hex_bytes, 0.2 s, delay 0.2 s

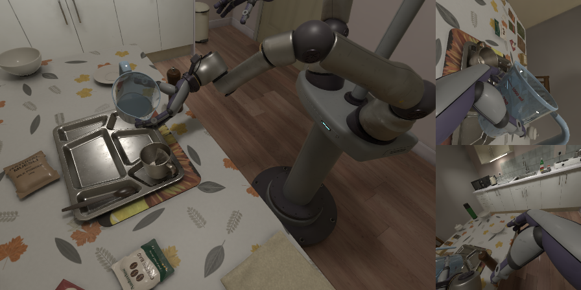R 63 304 857, -62 61 -49, -60 3 80, 106, tips 16 -12 136, 28 115 137, 5 116 138, -18 116 134. L -193 456 570, -99 -3 -13, -9 -59 80, 106, tips 16 10 136, 29 -120 134, 5 -113 138, -17 -112 134. Camera 1379, 5 74 68, 100 -7 0

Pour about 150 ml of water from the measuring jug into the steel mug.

8008008008008008000008008008008008008008008008008008008007B57857EF7CF86171819480080080080180D800800800800800824805
